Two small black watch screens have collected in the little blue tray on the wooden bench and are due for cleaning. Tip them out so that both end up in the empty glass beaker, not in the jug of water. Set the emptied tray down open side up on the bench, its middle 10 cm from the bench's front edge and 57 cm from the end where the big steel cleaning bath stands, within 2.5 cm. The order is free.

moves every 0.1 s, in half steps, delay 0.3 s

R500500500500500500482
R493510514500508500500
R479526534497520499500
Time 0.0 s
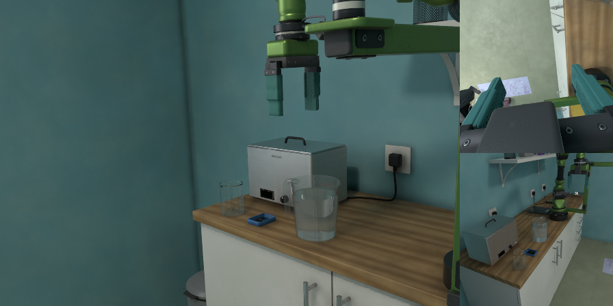C511 R528520456500600500575500566094e604475441

R473540552497528497500
R476548559497534497500
R480550562495536498500
R484552562495536498500
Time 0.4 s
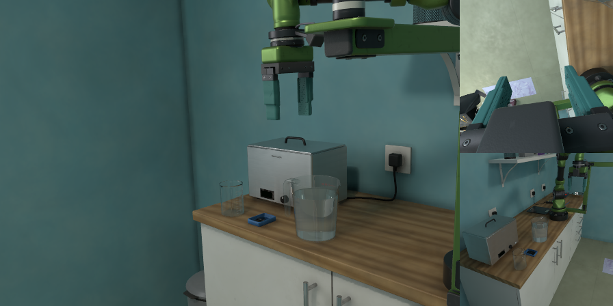C511 R525525463501600499583500556076e599476443

R484552562495536498500
R483552561496536500500
R481550559496536500500
R476548559496536500500
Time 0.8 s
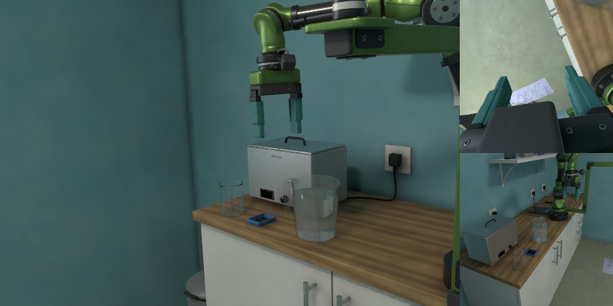C511 R521536476502600494595500532076e591478448

R470546559496536500500
R466546559494536500500
R461546559494536502500
R457546560496536501500
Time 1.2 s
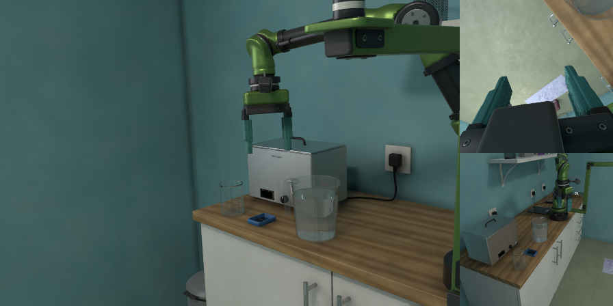C511 R517545487501600491600500509076e584482452

R453544560496534501500
R454546562496536501500
R457548565496536501500
R463550569497536503500
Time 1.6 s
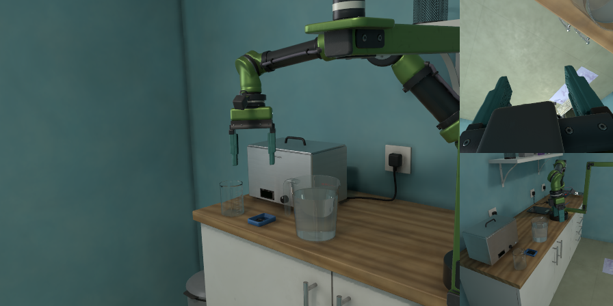C511 R508555500498599487598500482076e574491461

R474554575497536503500
R489556580497536503500
R507558581495534504500
R524558581495530504500
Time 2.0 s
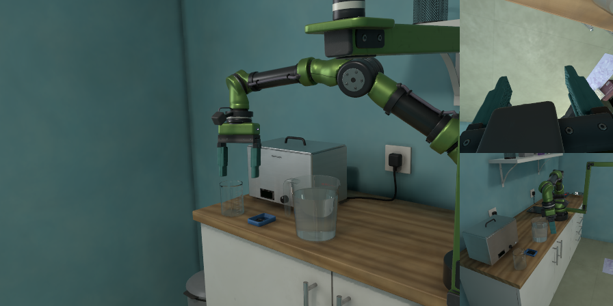C511 R500565514493599485590500457076e564505471

R539558577497526503500
R551556572498524505500
R554550565498520505500
R553544556497518503500
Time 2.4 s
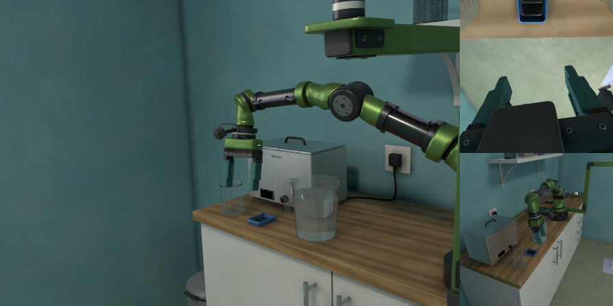C511 R503578531488598483577499437076e563518483

R539530538499512503500
R517514517
R503502503
hold
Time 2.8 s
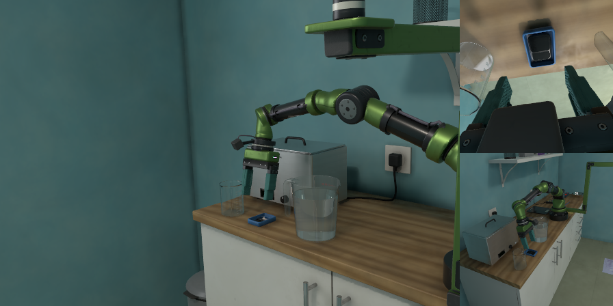C511 R514588544482597484567500426076e568521490

hold
R505518496
R513548488500502500500
R514562488
R509554494
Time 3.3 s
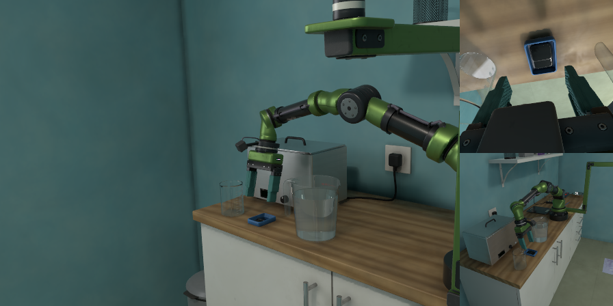C511 R515589545482597484567500425076e570520491

R504540499
R500528500
R500518500
R500508500
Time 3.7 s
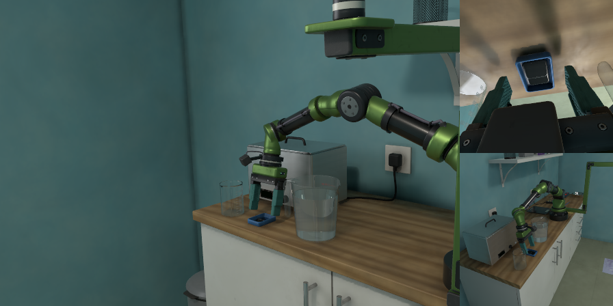C511 R517600544482597484566500425076e569520491

hold
R500500500500500500467
hold
hold
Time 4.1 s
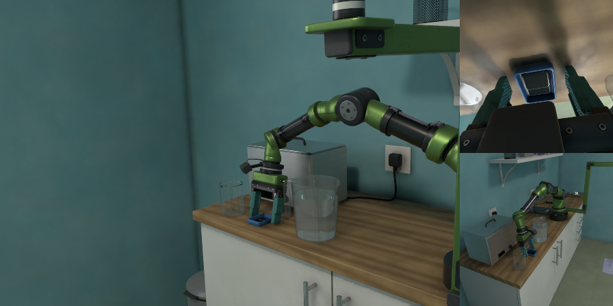C511 R518604543482597484566500425076e569522492

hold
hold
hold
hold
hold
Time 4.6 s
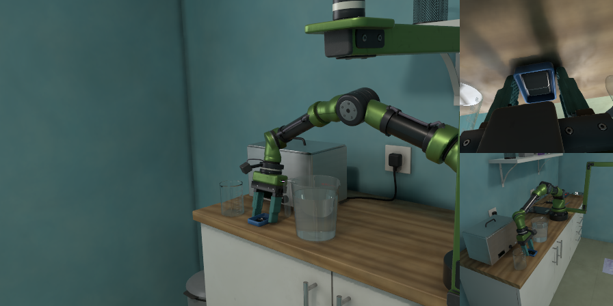C511 R518604543482597484566500425050e569522492

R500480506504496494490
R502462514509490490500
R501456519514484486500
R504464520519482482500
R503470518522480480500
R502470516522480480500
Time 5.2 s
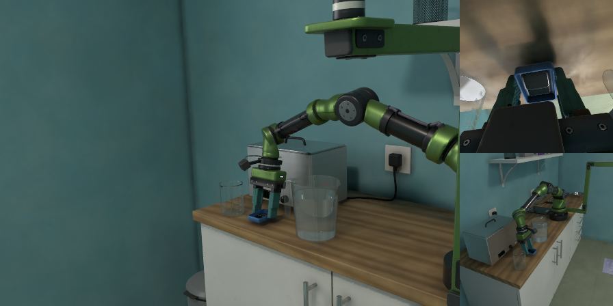C511 R518599545487598488569500428050e568522490

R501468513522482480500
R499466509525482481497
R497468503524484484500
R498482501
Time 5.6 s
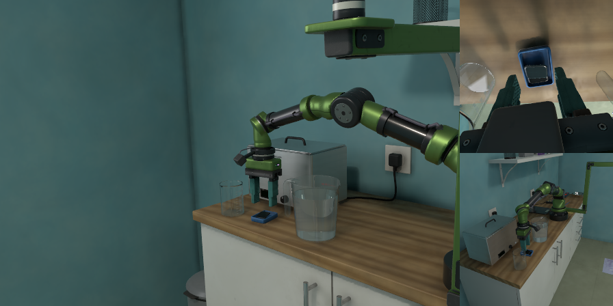C511 R518592549502600503579500439040e564522486

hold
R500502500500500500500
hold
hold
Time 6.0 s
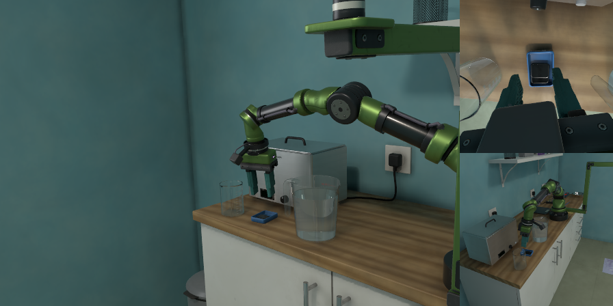C511 R518587550510598516584500446043e561519482

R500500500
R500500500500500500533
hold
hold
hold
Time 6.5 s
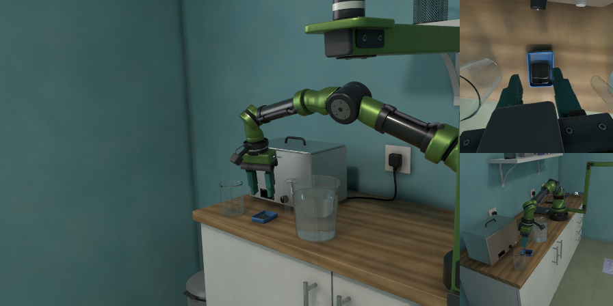C511 R518587550510598516584500446043e561519482

hold
hold
R500500500498500501500
R502506499488504507500
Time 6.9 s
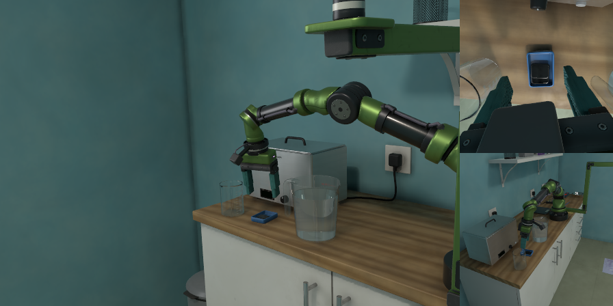C511 R518587550510598516584500446076e561519482

R504512499476510516500
R506514500471512520500
R506518498472512522500
R506530498472512522500
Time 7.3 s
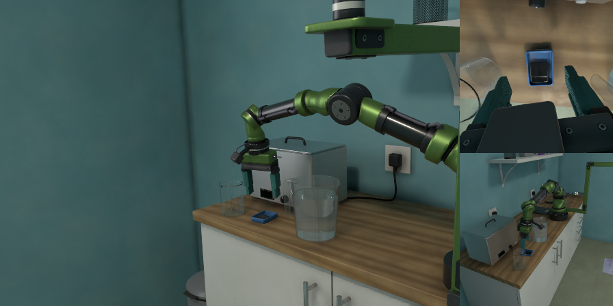C511 R518588550507599510583500444076e562519483

R504542499475510519500
R502550499484506513500
R499552498
R500542500
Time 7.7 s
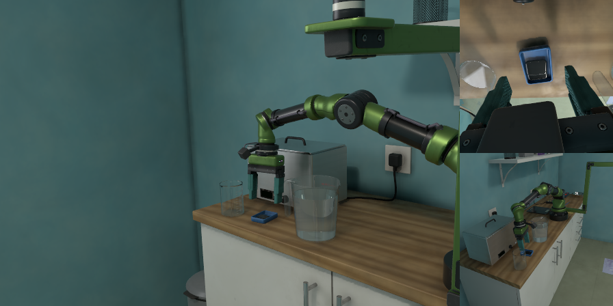C511 R519593549491599489578500437076e568523491

R500530500498500501500
R500516500
hold
hold
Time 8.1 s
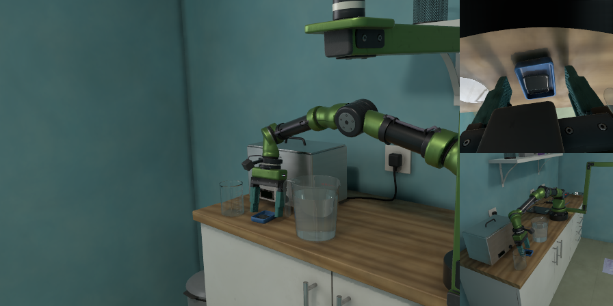C511 R519603549487598484577500436076e569529495

R500498500502500499467
hold
R500500500
hold
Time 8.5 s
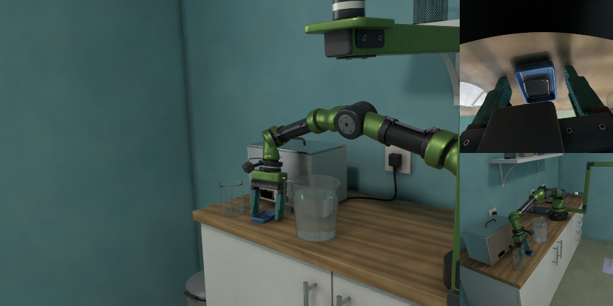C511 R519604549487598484577500436076e569530496

hold
hold
hold
hold
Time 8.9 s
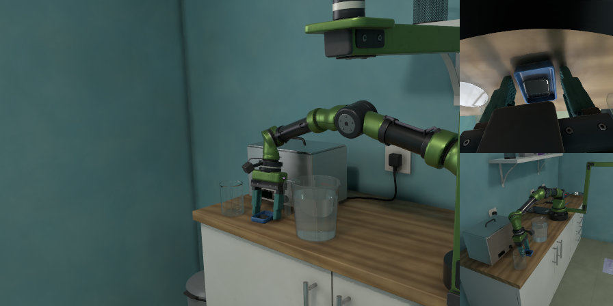C511 R519604549487598485577500436056e569529495

hold
R500500500500500500490
hold
hold
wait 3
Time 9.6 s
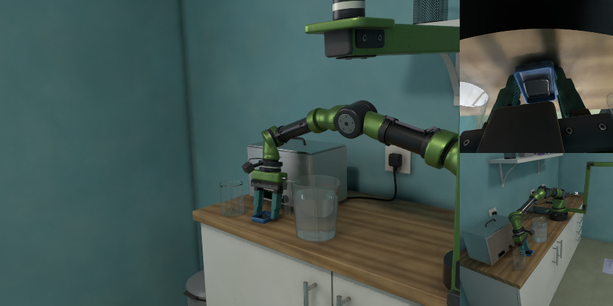C511 R519604549487598485577500436049e569529495

R501480504505496496500
R502460510510490492500
R501454513516484487500
R503462512522482485500
R503466512526480483500
R502466510527480483500
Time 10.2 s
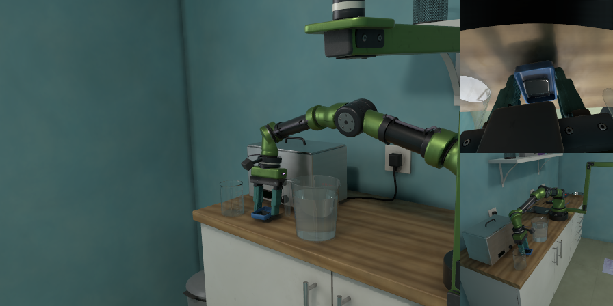C511 R520600550490599488579500438049e568528494

R500464506529482482500
R499460503532484483500
R492456497533486485500
R484450493533488485500
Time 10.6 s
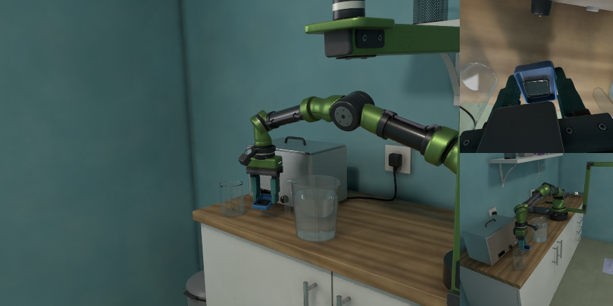C511 R520591553504600508588500452049e564521486

R475446493533490485500
R467444494533490487500
R457448500533488487500
R450454505534488488500
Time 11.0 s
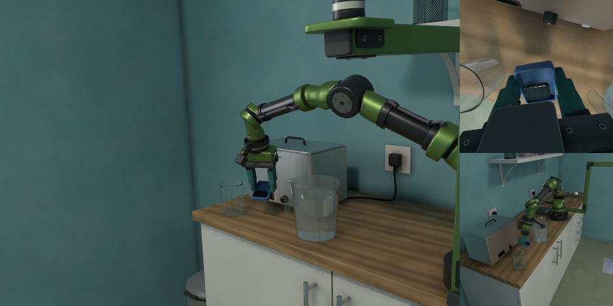C511 R518581552514594532592500461049e559513474

R448466510532486489500
R447472517532484489500
R449480523533484491500
R452488526534486493500
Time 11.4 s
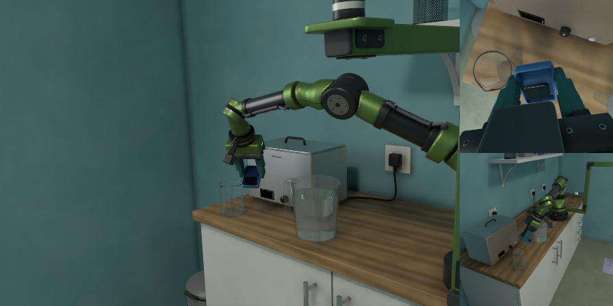C511 R508571552518581555595500469049e554516467

R458494525532488494500
R466498522528490495500
R480498515518494497500
hold
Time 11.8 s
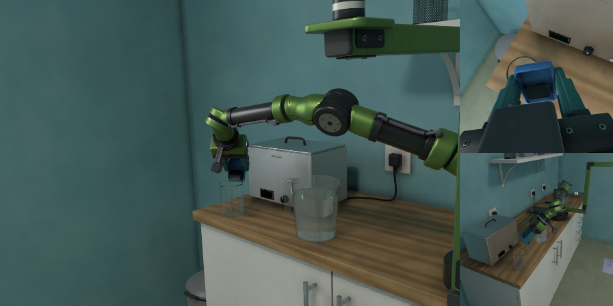C511 R499567556516567572598500478049e550523466

hold
hold
R503504518512500497500
R507504538525500497500
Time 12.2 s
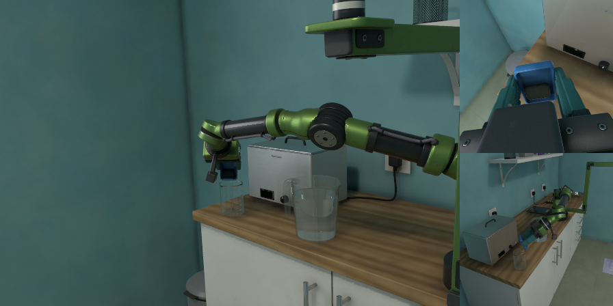C511 R494567560514556582598500483049e548528465

R506506543530500494500
R506504536530500494500
R504506526532500494500
R502506516533500495500
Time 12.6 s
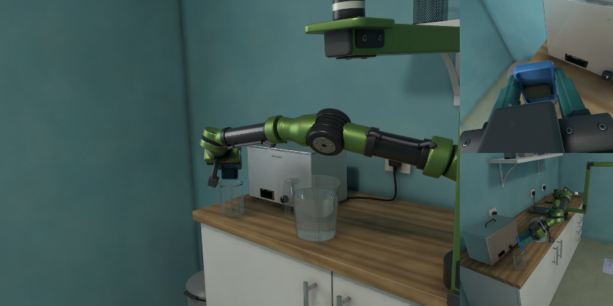C511 R495567565516546587598500483049e547531466

R500504506531500496500
R499502498528500495500
R497500493526500494500
R498498490524500495500
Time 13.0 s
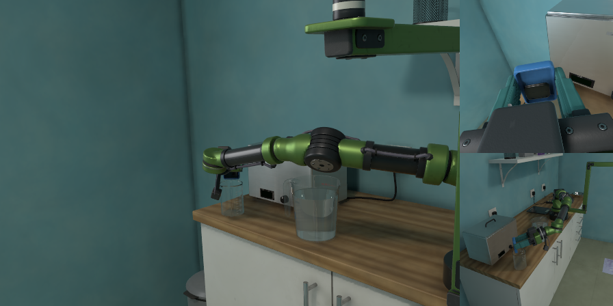C511 R496569570517524596598500482049e545540465

R498498490523500497500
R500500494518500497500
R499502496512500497500
hold
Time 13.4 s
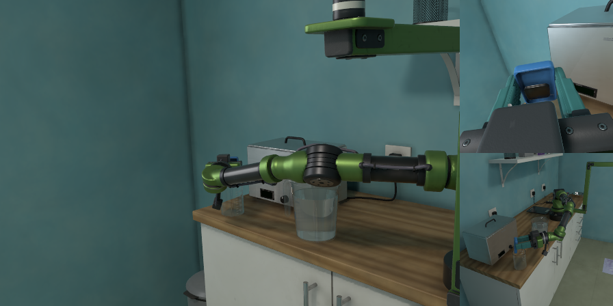C511 R496568568517503598598500482049e542549461

hold
R500498500
hold
R501498497498500501500
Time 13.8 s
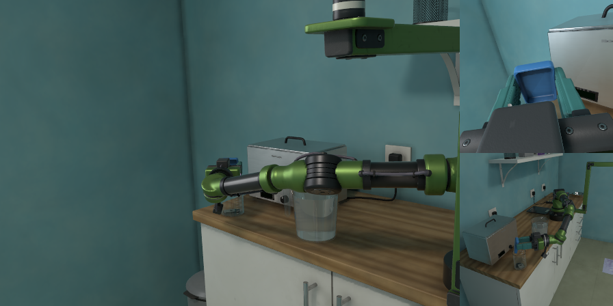C511 R496569567518498598598500482049e542552461

R506494483488500503500
R507490465478502504500
R508490449468502506500
R508492441464500506500
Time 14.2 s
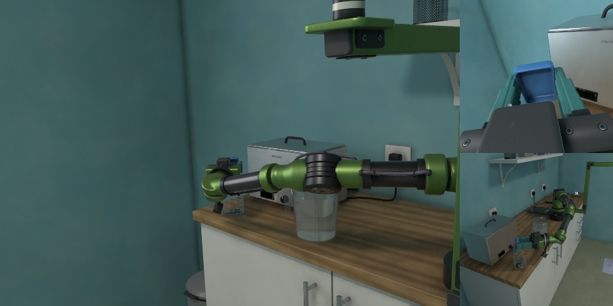C511 R496568567517499598598500483049e542552460

R505496433464500506500
R504500429464500506500
R505506427462500507500
R506510424462500507500
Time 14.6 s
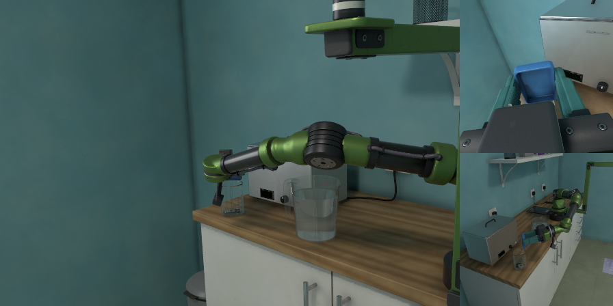C511 R497566554517526595598500483049e542531447

R508514423462500507500
R511518420461500505500
R518522417461500505500
R523526413464502506500
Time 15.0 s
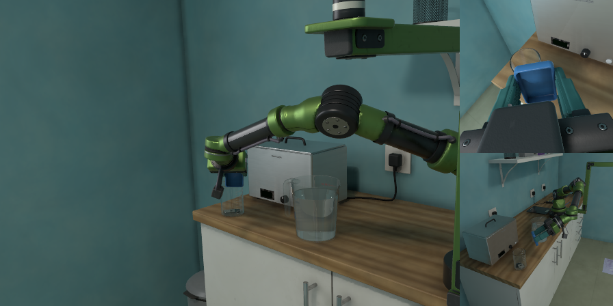C511 R498568540515548586599500483049e546519443

R531528412464502506500
R542530412462504507500
R552532410462504507500
R559534412462506507500
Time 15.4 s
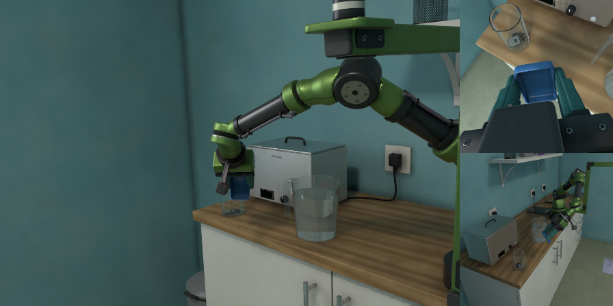C511 R503573519511573567599500483049e556503438

R567534415464508506500
R576534420465510505500
R583532428468510506500
R588530434471512507500
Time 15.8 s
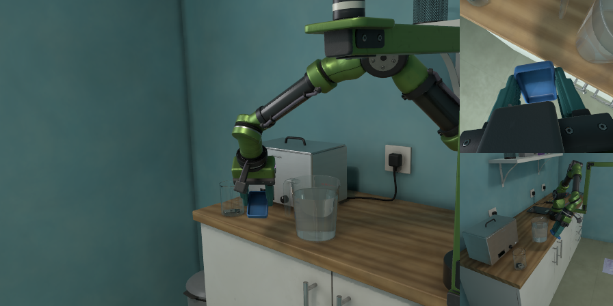C511 R514579502509588547598501481049e564494438

R593526441471514507500
R596524449471516507500
R599522456473516507500
R602520463473518509500
